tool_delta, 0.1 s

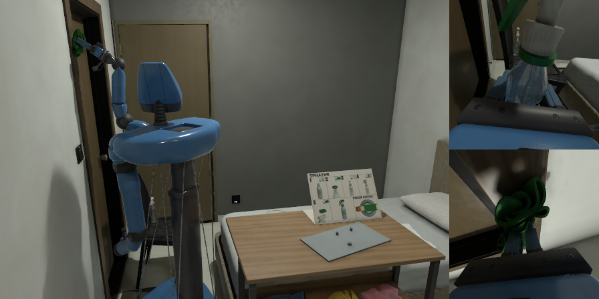R -765 -113 1798, -79 -56 -25, 31 0 -95, 13. L -614 1102 1894, 11 18 98, 99 1 -11, 56. Base. Camera 1735, -1 27 96, 100 2 0

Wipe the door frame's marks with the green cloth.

R477499520500498500495 L499497499500500499489 B500500500
